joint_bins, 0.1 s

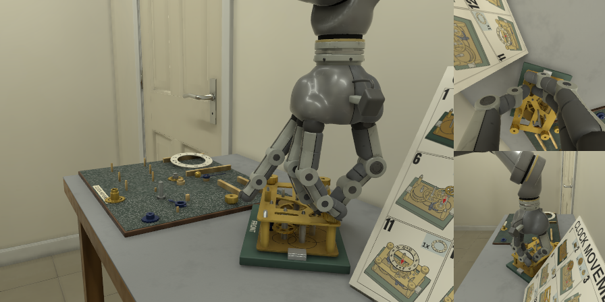R joints -41 78 -75 101 56 87 121, 614 -72 92, 1 0 -100, -92 40 -1, 2, tips 0 -11 171, 30 -1 173, 0 15 178, -30 108 171. Torso joints 877. Base. Camera 267 -438 267, 45 86 -22, 89 -46 1

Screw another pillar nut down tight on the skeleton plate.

128 130 127 128 129 130 138 0 128 129 128 128 128 128 128 128 128 128 128 128 128 128 128 128
